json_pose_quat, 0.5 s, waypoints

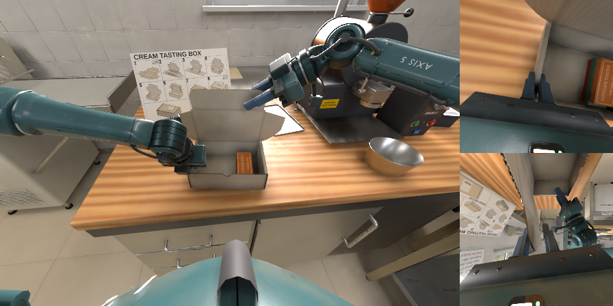R 521 -33 247, 15 80 -58, -96 -1 -26, 26. L 469 130 59, 49 2 -87, 2 -100 -1, 9. Base. Head 2 42. Camera 113 3 439, 74 2 -68, 3 -100 0
{"right": {"position": [0.521, -0.033, 0.247], "rotation": [0.394, -0.674, 0.582, 0.230], "gripper": 0.026}, "left": {"position": [0.469, 0.130, 0.059], "rotation": [0.006, -0.967, -0.006, -0.256], "gripper": 0.009}, "base": [0.000, 0.000, 0.000], "head": [0.031, 0.742]}

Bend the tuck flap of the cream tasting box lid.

{"right": {"position": [0.521, -0.032, 0.247], "rotation": [0.395, -0.673, 0.582, 0.230], "gripper": 0.000}, "left": {"rotation": [0.010, -0.967, -0.007, -0.256], "gripper": 0.000}}
